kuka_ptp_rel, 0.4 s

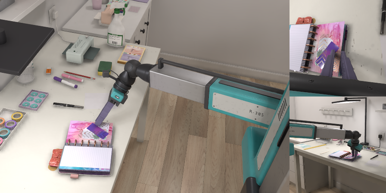R joints -67 81 212 34 -70 -39, 227 776 37, -39 41 -82, 92 20 -34, 18. Torso joints 603. Camera -737 460 962, 78 11 -61, 20 -98 9

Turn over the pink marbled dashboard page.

PTP_REL {A1 -0.61, A2 2.95, A3 -10.3, A4 -0.66, A5 -2.14, A6 2.26}
